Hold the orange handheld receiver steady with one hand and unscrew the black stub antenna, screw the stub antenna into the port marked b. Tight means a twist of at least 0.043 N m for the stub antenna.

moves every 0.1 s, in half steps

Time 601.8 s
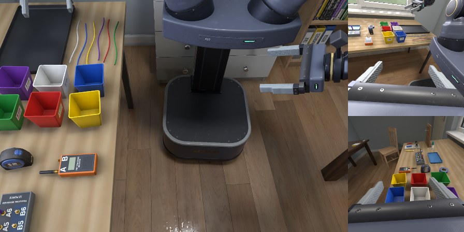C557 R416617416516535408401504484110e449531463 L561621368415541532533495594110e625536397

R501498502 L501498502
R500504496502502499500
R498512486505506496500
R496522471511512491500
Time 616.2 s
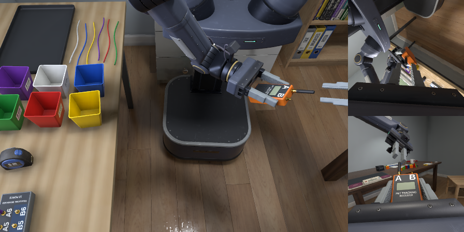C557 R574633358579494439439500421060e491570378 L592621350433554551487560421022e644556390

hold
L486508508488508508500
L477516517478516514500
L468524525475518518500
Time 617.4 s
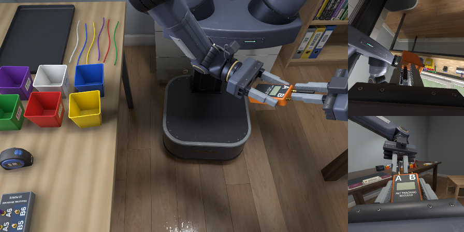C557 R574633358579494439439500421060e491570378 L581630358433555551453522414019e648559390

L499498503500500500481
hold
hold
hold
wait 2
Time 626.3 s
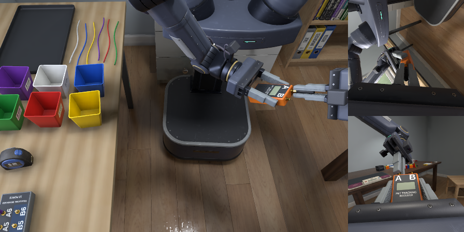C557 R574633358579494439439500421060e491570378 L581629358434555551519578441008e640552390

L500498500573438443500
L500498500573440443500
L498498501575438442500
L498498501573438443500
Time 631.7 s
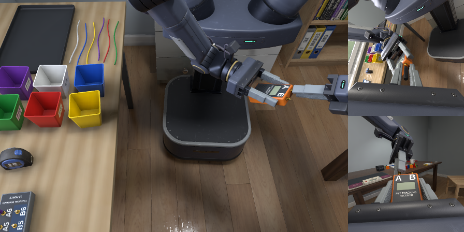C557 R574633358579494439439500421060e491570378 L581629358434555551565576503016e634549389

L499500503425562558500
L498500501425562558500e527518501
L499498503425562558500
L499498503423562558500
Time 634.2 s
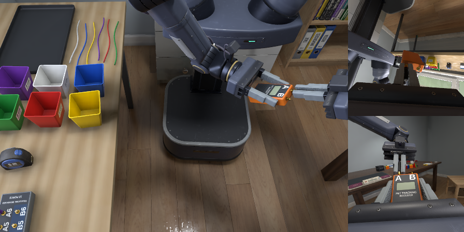C557 R574633358579494439439500421060e491570378 L581629358434555551453523415008e648559391

L498498501575438442500
L499498503573438443500
L499498503573438443500
L498498501573438443500
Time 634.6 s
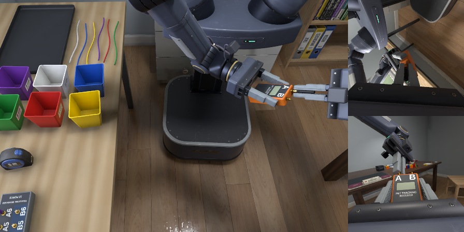C557 R574633358579494439439500421060e491570378 L581629358434555551511574434008e642553390

L498498501575438442500
L500498500573438443500
L500498500575436442500
L500498500575436442500
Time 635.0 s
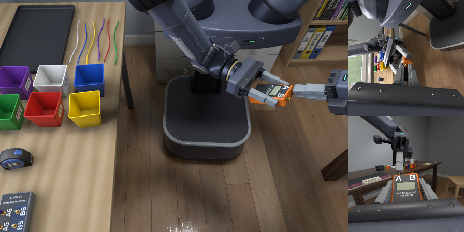C557 R574633358579494439439500421060e491570378 L581629358434555551561579495008e635549389

L500498500573438443500
L500498500575438442500
L500500500573438443500
L500500500573438443500
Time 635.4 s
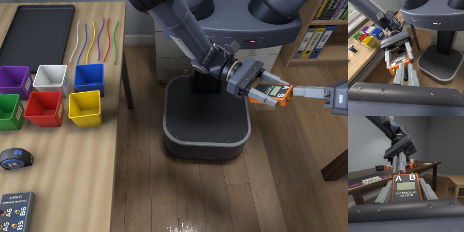C557 R574633358579494439439500421060e491570378 L581629358433554551573533560008e628547388

L500498500573438443500
L500500500573438443500
L500500500573438443500
L500500500573438443500
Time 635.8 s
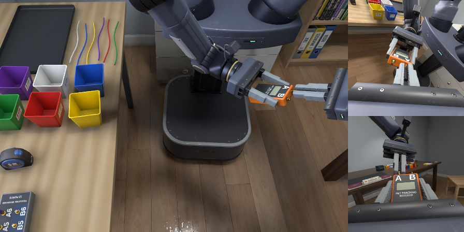C557 R574633358579494439439500421060e491570378 L581629358433554551545474586008e621545387

L500498500574438441500
L501498502575438442500
L501498502573438443500
L503500501573438443500e457504493
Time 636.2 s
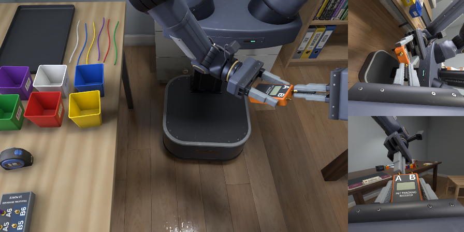C557 R574633358579494439439500421060e491570378 L581629358433555551479421557008e614544386

L500498500573440443500
L500498500575440442500
L501498502558452454500
L501498502529474476500
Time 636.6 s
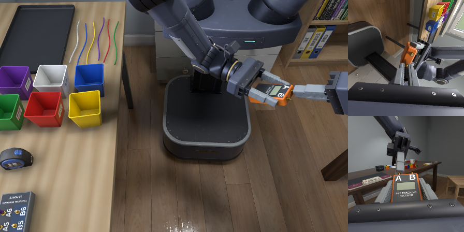C557 R574633358579494439439500421060e491570378 L581629358433555551438422503008e605545385

hold
L501498502500500500500
hold
L500498500500500500510
L501498502500500500508
hold
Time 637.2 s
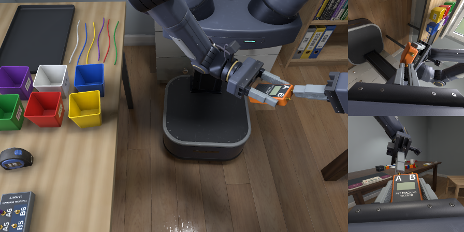C557 R574633358579494439439500421060e491570378 L581629358433555551437422501008e605545385

hold
hold
hold
L501498502483514512500
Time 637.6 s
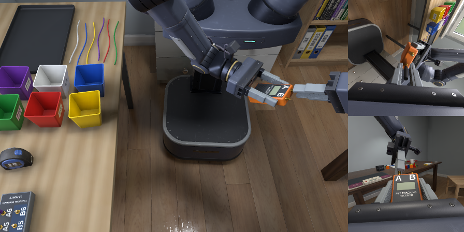C557 R574633358579494439439500421060e491570378 L581629358433555551438422503016e605545385

L499500503455538536500
L499500503433554552500
L501498502427560557500
L501498502424560556500
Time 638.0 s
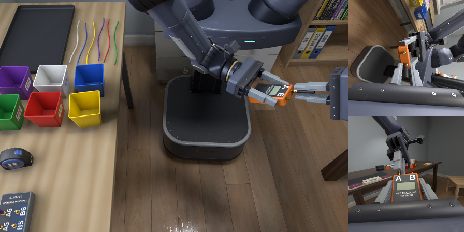C557 R574633358579494439439500421060e491570378 L581629358433554551473419552016e611545386

L498498501424560556500
L499498503424562556500
L499500503425562558500
L499498503427560557500
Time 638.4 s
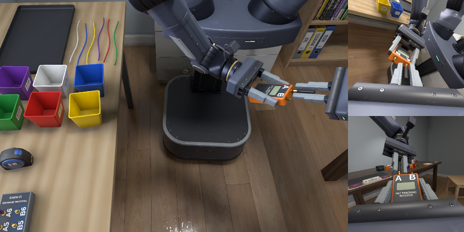C557 R574633358579494439439500421060e491570378 L581629358433555550532460586016e619545387

L499498503426562555500
L499498503424562556500
L499500503427560557500
L501500502427560557500
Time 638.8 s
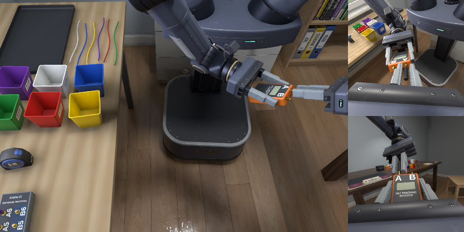C557 R574633358579494439439500421060e491570378 L581629358433555551573534559016e626546388

L499498503427562557500
L499498503423562558500
L498500501424560556500
L501500502424562556500
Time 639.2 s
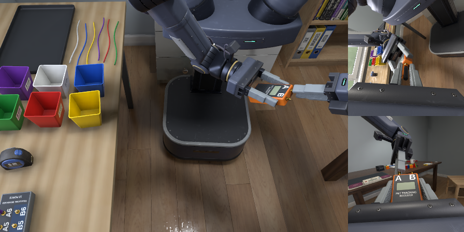C557 R574633358579494439439500421060e491570378 L581629358433555550561579494016e634549389

L499498503426562555500
L499498503425562558500
L499498503427560557500
L499500503425562558500e527520501
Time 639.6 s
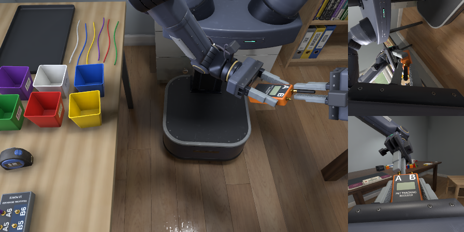C557 R574633358579494439439500421060e491570378 L581629358433554551509574433016e641553390

L499500503424562556500
L499498503426560555500
L499498503425562558500
L499498503425562558500
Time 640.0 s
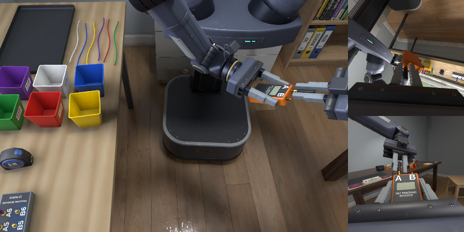C557 R574633358579494439439500421060e491570378 L581629358434555551452522415016e647557390

L498498501423562558500
L499500503440548547500
L499500503470524522500
hold
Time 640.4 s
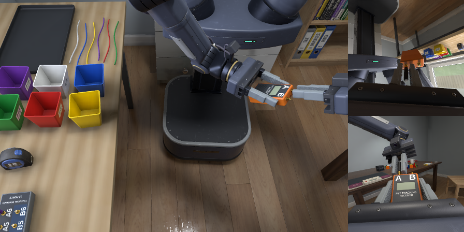C557 R574633358579494439439500421060e491570378 L581629358434555551430479431016e652562391

L496496502500500500500
L498498501500500500484
hold
hold
L499498503
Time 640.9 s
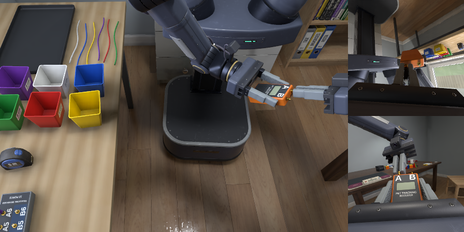C557 R574633358579494439439500421060e491570378 L581629358434555551430479431008e651562391

hold
hold
L499498503517486488500
L499498503546462466500
L499498503565446449500
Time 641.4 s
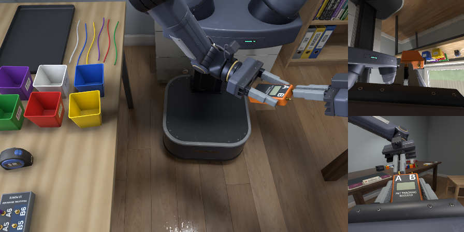C557 R574633358579494439439500421060e491570378 L581629358433554551439498421007e650561391

L498498501571440444500
L498498501575438442500
L498498501575438442500
L498498501575438442500
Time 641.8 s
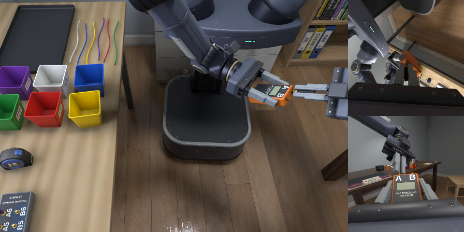C557 R574633358579494439439500421060e491570378 L581629358434555551488560421007e643554390

L498498501573438443500
L498498501573438443500
L500498500575438442500
L500498500573438443500
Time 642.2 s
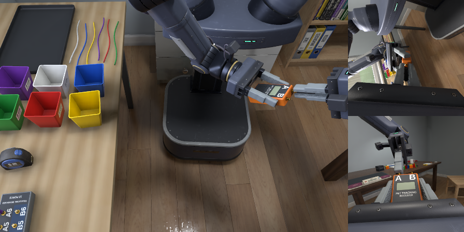C557 R574633358579494439439500421060e491570378 L581629358434555551546584470007e636550389

L500498500573438443500
L500498500573438443500
L500500500573438443500
L500500500575438442500
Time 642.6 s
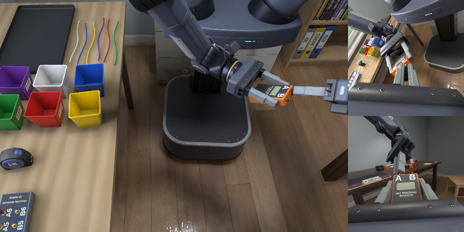C557 R574633358579494439439500421060e491570378 L581629358434554551574554539007e629547388

L500498500573438443500
L500498500572438441500
L500498500573438443500
L500500500573438443500
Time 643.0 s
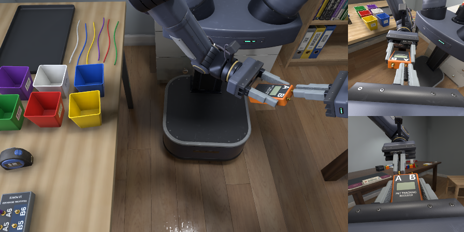C557 R574633358579494439439500421060e491570378 L581629358433554551556491582007e622545387

L502500499575438442500
L500500500573440443500
L503498501574438441500
L501498502574438441500
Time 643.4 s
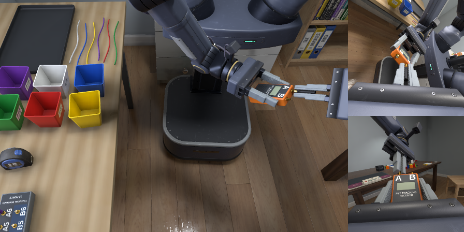C557 R574633358579494439439500421060e491570378 L581629358433554551502433574007e615544386

L501498502575438442500
L501500502573438443500e459506492
L503498501573438443500
L501498502557454457500
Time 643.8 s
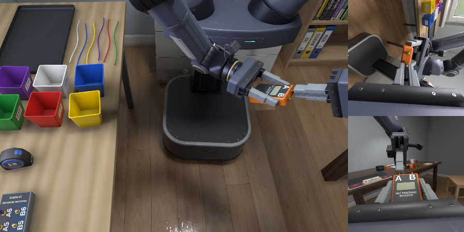C557 R574633358579494439439500421060e491570378 L581629358433555550446418518007e607545386

L501498502530476478500
hold
hold
L500498500500500500510
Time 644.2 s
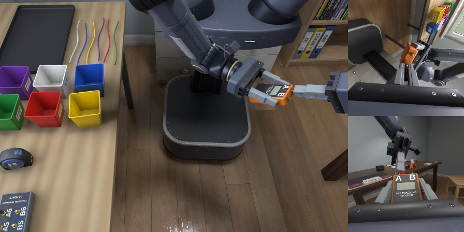C557 R574633358579494439439500421060e491570378 L581629358433555551437422501007e605545385

L500498500500500500508
hold
hold
hold
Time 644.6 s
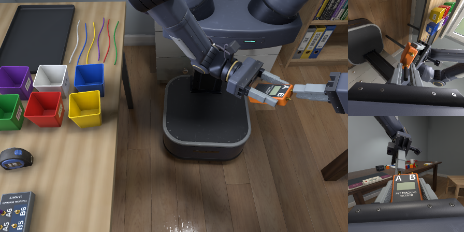C557 R574633358579494439439500421060e491570378 L581629357433555551437422501017e605545385

hold
L501498502493506503500
L501498502469526523500
L499500503441548544500
